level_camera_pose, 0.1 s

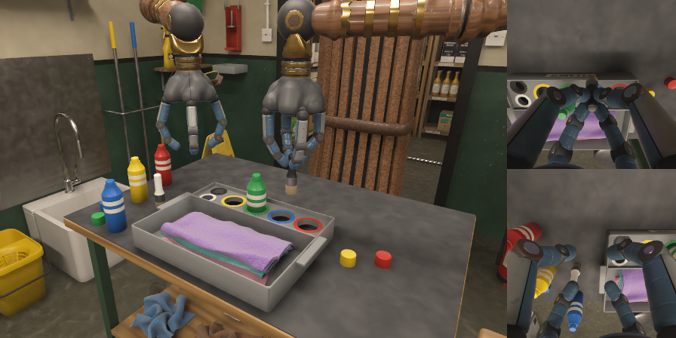R -153 265 848, 0 100 -1, 19 -1 -98, 68, tips 0 -44 179, 43 0 179, 0 44 179, -43 0 179. L 85 264 727, 0 100 0, 98 0 18, 13, tips 0 18 178, 16 0 180, 0 -15 179, -16 0 180. Base. Camera 428, 0 37 93, 100 0 0
R462566462500600499519499402068t500500500i500500500m500500500r500500500 L521566432500600500598500518013t500500500i500500500m500500500r500500500 B500500500

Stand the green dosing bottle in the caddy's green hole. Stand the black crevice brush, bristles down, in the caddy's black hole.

R455567468500600500519500402069t500499500r499500500 L514566438500600500598500518000t500493496i485500492m500512493r513500493
